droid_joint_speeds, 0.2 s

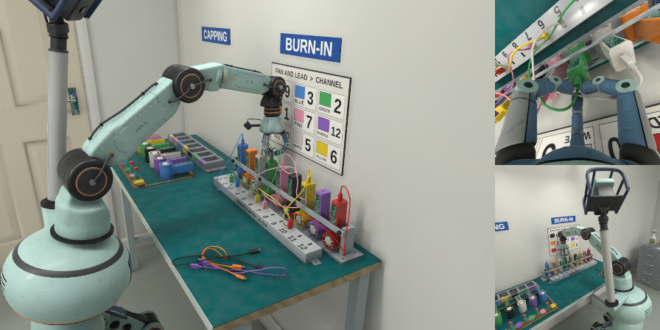R joints -8 40 54 -5 76 -21, 612 70 184, 0 -6 -100, 87 50 -3, 10, tips 0 -14 132, 11 6 131, -11 6 131. Torso joints 208. Base. Camera -134 -1077 683, 45 81 -37, 87 -49 -1

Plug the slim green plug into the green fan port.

[0.01, 0.00, -0.03, 0.02, 0.02, -0.02, 0.77, 0.000, -0.011, -0.001, 0.008, 0.003, 0.000, -0.013, 0.011, 0.002, 0.000, 0.000, 0.000, 0.00]
